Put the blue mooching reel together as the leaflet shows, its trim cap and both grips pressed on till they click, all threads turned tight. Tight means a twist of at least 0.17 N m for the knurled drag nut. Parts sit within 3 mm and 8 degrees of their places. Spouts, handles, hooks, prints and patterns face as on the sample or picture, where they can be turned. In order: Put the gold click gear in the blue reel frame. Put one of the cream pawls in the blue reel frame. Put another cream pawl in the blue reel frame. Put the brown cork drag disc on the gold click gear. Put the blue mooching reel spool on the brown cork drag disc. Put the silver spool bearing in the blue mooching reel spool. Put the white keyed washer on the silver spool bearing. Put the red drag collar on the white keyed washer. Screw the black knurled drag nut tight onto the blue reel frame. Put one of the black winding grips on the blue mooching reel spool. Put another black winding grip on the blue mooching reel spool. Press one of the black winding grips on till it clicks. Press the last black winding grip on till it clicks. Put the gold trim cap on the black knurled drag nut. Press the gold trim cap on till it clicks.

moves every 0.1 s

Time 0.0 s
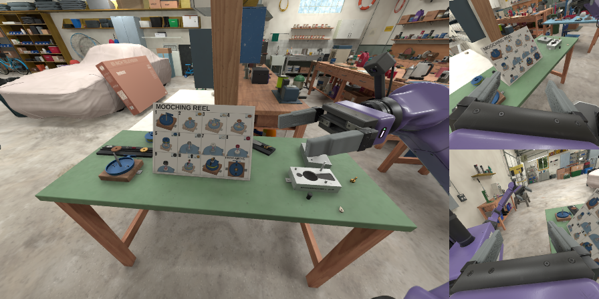C535 R529532306402514489490506599094e627577265 L395544299571532563552536423094e367578199

hold
R497502501500502499500
R492505503501506497500
R485511505501512493500
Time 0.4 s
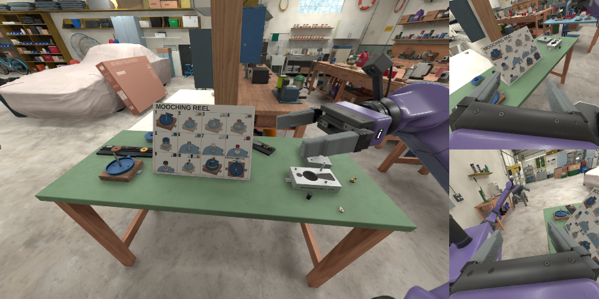C535 R527533306402516493494506600094e627577265 L395544299571532563552536423094e367578199

R478516507501517490500
R470522510499524486500
R463527512498530483500
R459530513497534481500
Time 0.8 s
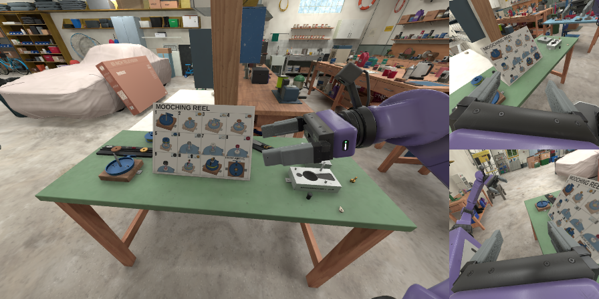C535 R516541310408534521524506597094e627574266 L395544299571532563552536423094e367578199

R458531513495535480500
R458531513493536481500
R459531512491536482500
R460531511489537483500
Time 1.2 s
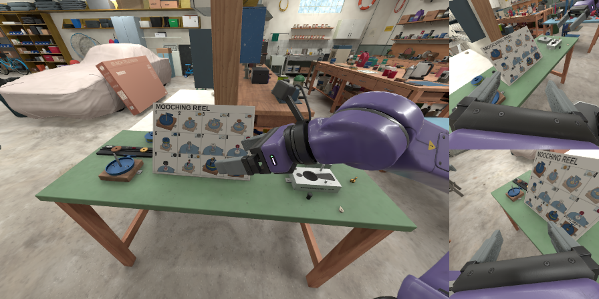C535 R502552314434556550563504578094e618554276 L395544299571532563552536423094e367578199

R461531510488537484500
R463530508487535486500
R466527506487531489500
R473522504489525492500
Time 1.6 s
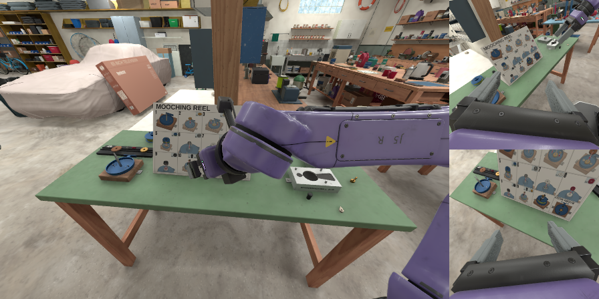C535 R489562317468573560589501546094e594528283 L395544299571532563552536423094e367578199

R481517503491519494500
R488511502494513497500
R493506501496507498500
R497503500498503499500
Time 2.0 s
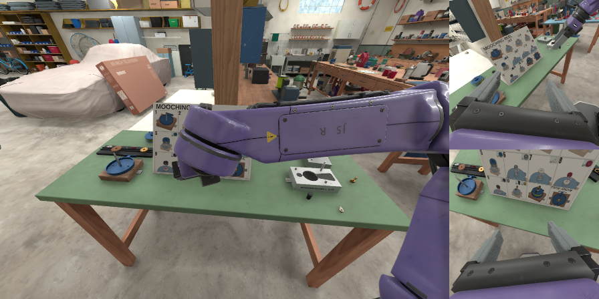C535 R484566318480579558595500532094e580521284 L395544299571532563552536423094e367578199

hold
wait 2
B500500501
B500500506
B500500516
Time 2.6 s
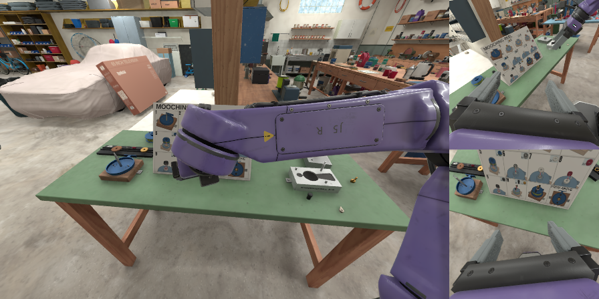C535 R484566318481579558595500532094e579521285 L395544299571532563552536423094e367578199

B500500528
R499500500 L499500499 B500500538
B500500548
R499500500 L499500498 B500500557
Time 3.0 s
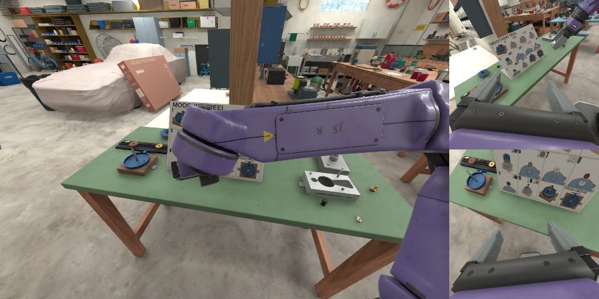C535 R484566318481579558595500532094e577521286 L394544299571532563552536423094e367578197

B500500565
R499499499 B500500571
B500500577
B500500581
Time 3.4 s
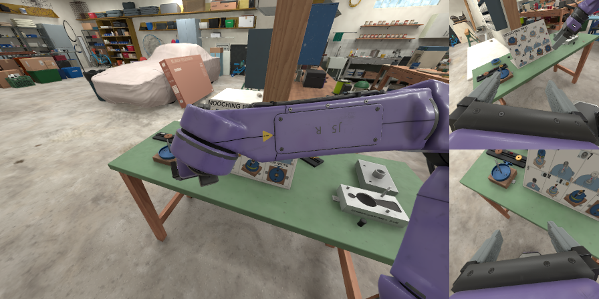C535 R484566318481579558595500532094e579521285 L394544299571532563552536423094e367578199

B500500583
R500500500 B500500584
B500500584
B500500582
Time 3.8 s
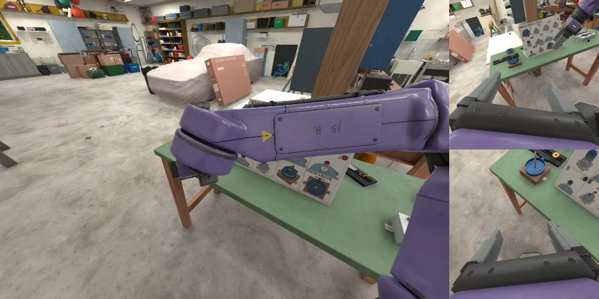C535 R484566318481579558595500532094e579521285 L394544299571532563552536423094e367578199

B500500579
B500500574
B500500568
B500500560
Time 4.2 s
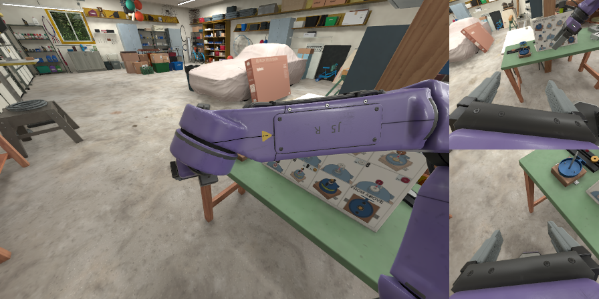C535 R484566318481579558595500532094e579521285 L394544299571532563552536423094e367578199

B500500551
R501500500 B500500541
B500500531
L501500501 B500500521
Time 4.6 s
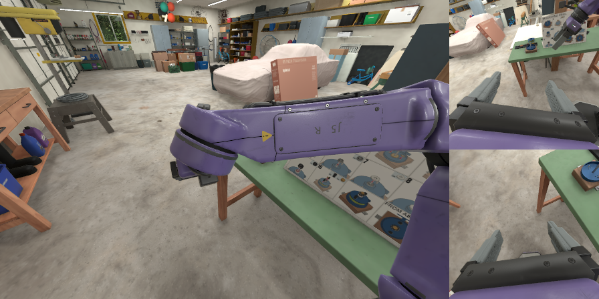C535 R484566318481579558595500532094e579521285 L394544299571532563552536423094e367578199

B500500510
R502500501 L501500502 B503500503
B510500500
L501500502 B520500499
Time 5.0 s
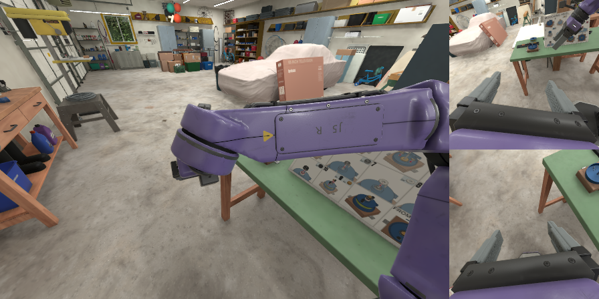C535 R484566318481579558595500532094e579521286 L394544299571532563552537423094e367578200

B530500499
B539500500
R499501502 B546500500
B553500500
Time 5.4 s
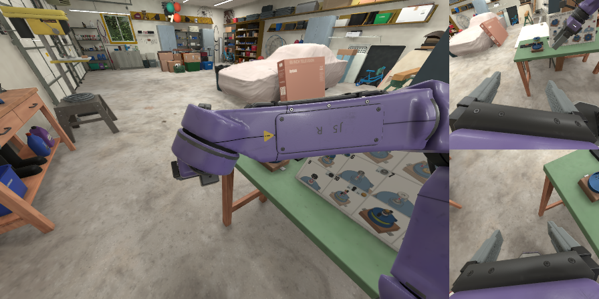C535 R484566318481579558595500532094e579521285 L395544299571532563552537423094e367578200

B559500500
B565500500
B569500500
B571500500
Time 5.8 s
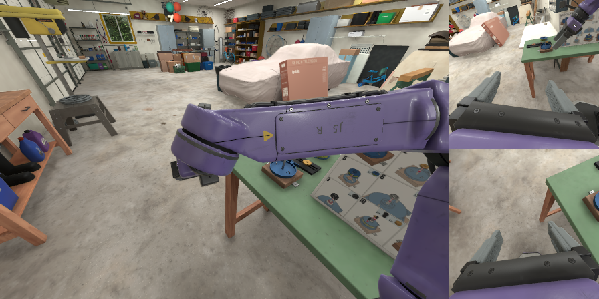C535 R484566318481579558595500532094e578521289 L395544299571532563552537423094e366578203

B573500500
B574500500
B573500500
B571500500
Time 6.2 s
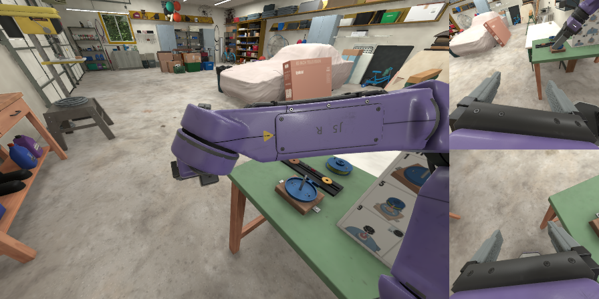C535 R484566318481579558595500532094e579521285 L395544299571532563552536423094e367578199

B568500500
B564500501
B558500501
B552500500
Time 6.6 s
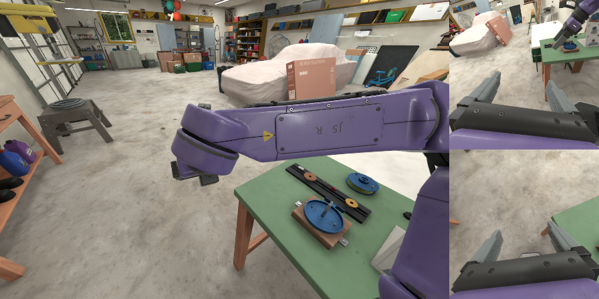C535 R484566318481579558595500532094e579521284 L395544299571532563552536422094e367578199

B544500500
B536500500
R501499498 B528500500
B519500500
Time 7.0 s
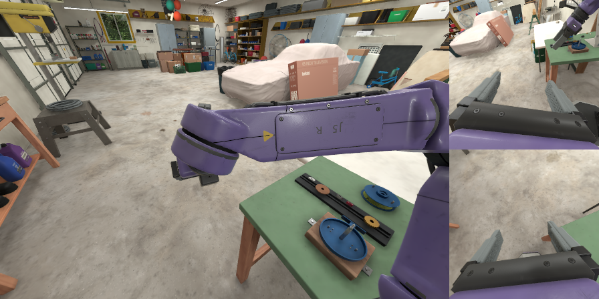C535 R484566318481579558595500532094e579521284 L395544299571532562552536422094e367578199

B509500500
B502500497
B500500491
B500500482
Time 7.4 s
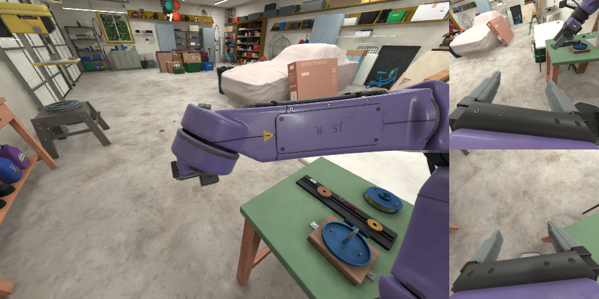C535 R484566318481579558595500532094e579521284 L395544299571532563552536422094e367578200

B500500473
R501501502 L501500503 B500500465
B500500457
B500500449
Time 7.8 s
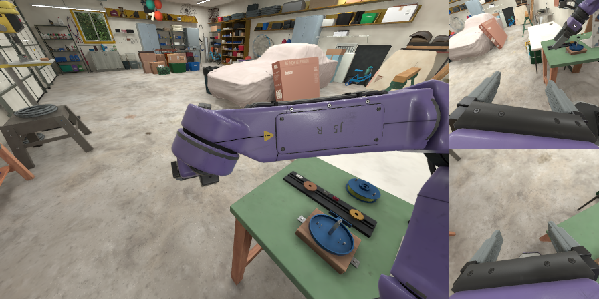C535 R484566318481579558595500532094e579521285 L395544299571532563552536423094e367578199

L501500500 B500500442
R501500501500501500500 B500500437
B500500431
R501500500 B500500426
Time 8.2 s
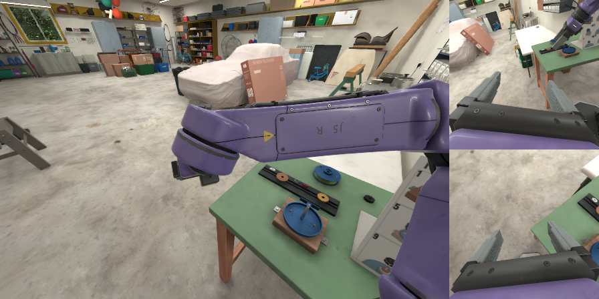C535 R485566318481579558595500531094e581521282 L395544299571532563552536423094e367578203

L501499500 B500500421
B500500418
B500500415
L501500500 B500500414
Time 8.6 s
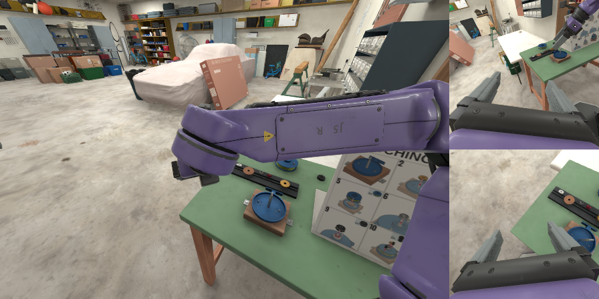C535 R485566318481579558595500531094e581521282 L395544299571532563552536423094e366577204

L501500500 B500500413
B500500412
B500500413
R501500500 B500500415
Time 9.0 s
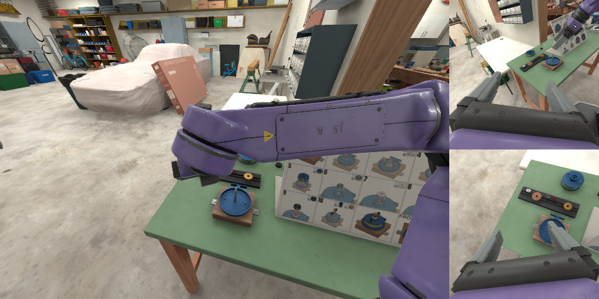C535 R485566318481579558595500531094e581521282 L395544299571532563552536423094e367577204

B500500418
B500500421
B500500425
B500500430
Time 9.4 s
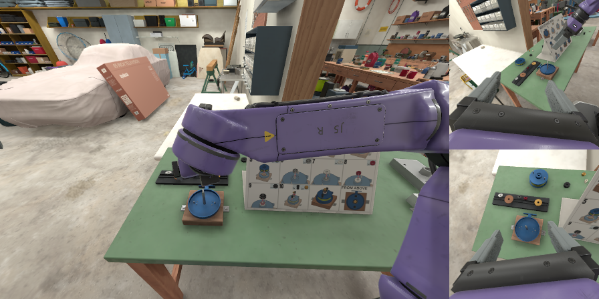C535 R485566318481579558595500531094e579521284 L395544299571532563552536422094e367577200

B500500436
B500500443
L499500499 B500500450
R499499500 B500500458
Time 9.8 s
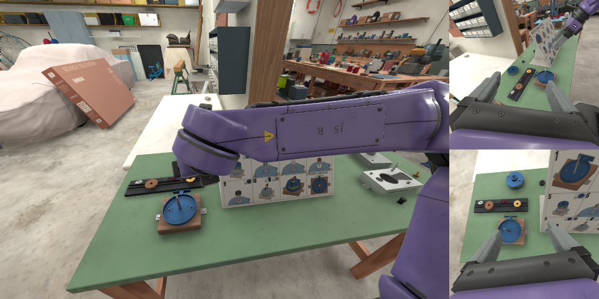C535 R485566318481579558595500531094e580521283 L395544299571532563552536422094e367577202

B500500465
R499500499 B500500473
R499500499 L499500499 B500500482
L499500498 B500500491
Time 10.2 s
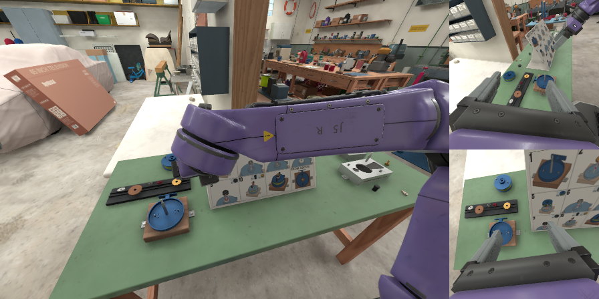C535 R485566318481579558595500531094e579521284 L395544299571532563552536422094e367577199

hold
R499500500
hold
hold
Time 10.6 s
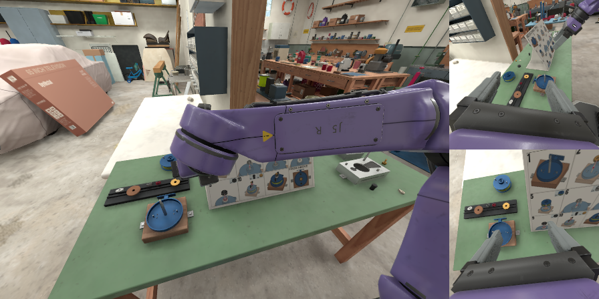C535 R484566318481579558595500531094e579521285 L395544299571532563552536423094e367578199

hold
hold
R496500504500500500471
R490500508
R482502515
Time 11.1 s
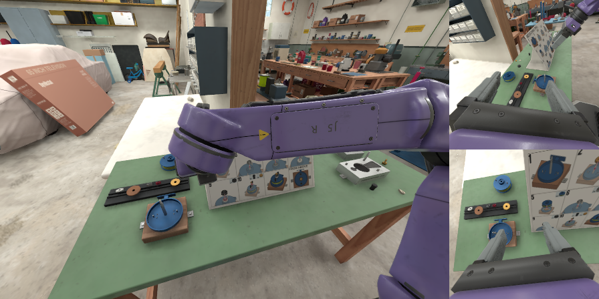C535 R483566319481579558595500531065e577520285 L395544299571532563552536423094e367578199

R476506520
R469513526
R464521530
R462528532
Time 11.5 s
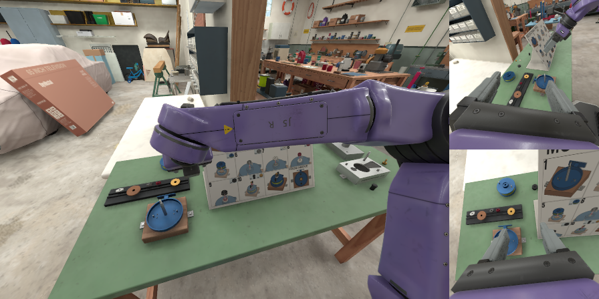C535 R473570327482579558595500531065e567521290 L395544299571532563552536423094e367578199

R463532532
R465536530
R467539528
R469541526
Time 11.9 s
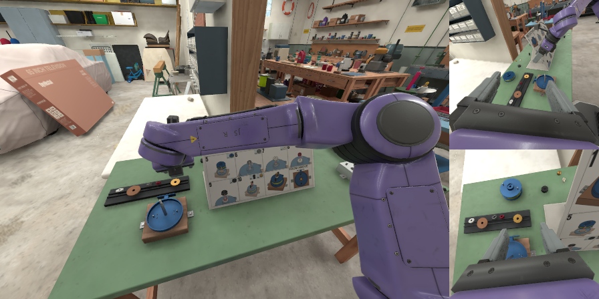C535 R462580337482579558595499531065e553527297 L395544299571532563552536423094e367578199

R471543525
R475541522
R481538518
R487530513
